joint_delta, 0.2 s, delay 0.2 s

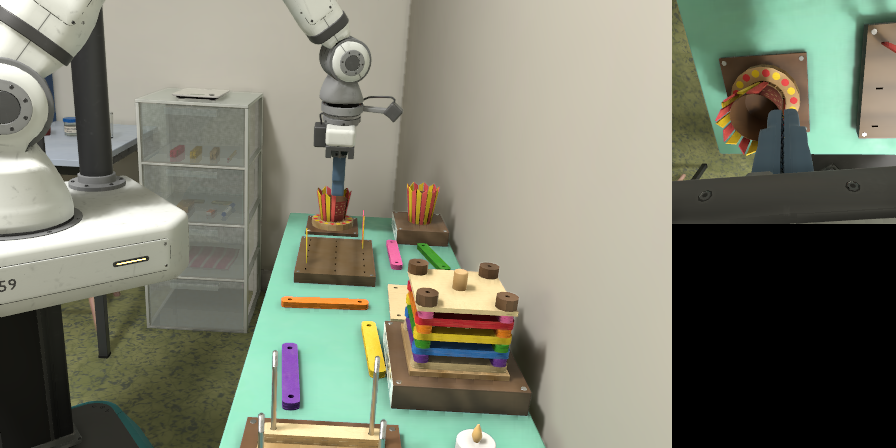R joints -79 29 112 11 36 19, 134 497 770, -10 8 -99, 77 -63 -12, 0. Torso joints 357. Camera 932 -148 1040, -74 60 -31, 61 79 5

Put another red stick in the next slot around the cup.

R498516500505485496499
